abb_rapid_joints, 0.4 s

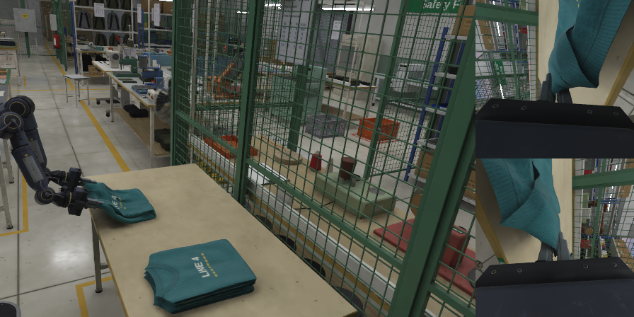R joints -42 83 -50 109 12 -54 -57, 615 -141 110, 94 -1 -35, 35 -1 94, 6. L joints -20 69 -14 105 -162 60 80, 622 88 109, 94 -1 -34, -34 0 -94, 7. Torso joints 587. Base. Camera 384 -1634 904, 49 80 -35, 87 -49 8
T_ROB_R: MoveAbsJ [-42.4,83.3,-49.9,108.7,11.8,-54.0,-57.3], vmax, fine, tool0;
T_ROB_R: g_MoveTo 6.4;
T_ROB_L: MoveAbsJ [-20.5,69.0,-14.1,104.7,-162.0,60.2,80.2], vmax, fine, tool0;
T_ROB_L: g_MoveTo 7.1;
Set_torso [587.3];
Set_base [0.0,0.0,0.0];

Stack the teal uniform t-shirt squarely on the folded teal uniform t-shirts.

T_ROB_R: MoveAbsJ [-44.1,74.1,-52.4,108.2,3.9,-43.9,-57.2], vmax, fine, tool0;
T_ROB_R: g_MoveTo 5.2;
T_ROB_L: MoveAbsJ [-22.6,60.4,-14.6,104.7,-158.4,48.4,74.8], vmax, fine, tool0;
T_ROB_L: g_MoveTo 0.2;
Set_base [-0.2,0.0,0.0];
